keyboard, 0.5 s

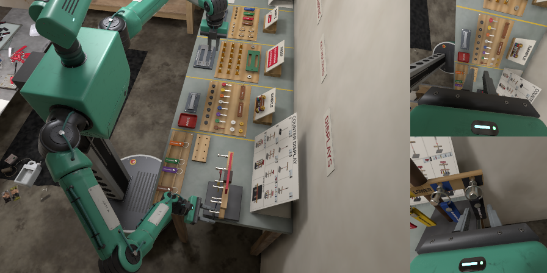R 44 1217 334, 91 37 -16, -17 -1 -99, 40. L 44 838 976, -1 100 0, 99 1 -17, 21. Base. Camera 1299, 1 85 52, 100 -1 0

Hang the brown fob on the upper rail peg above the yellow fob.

R> a40 r13 w11 j3
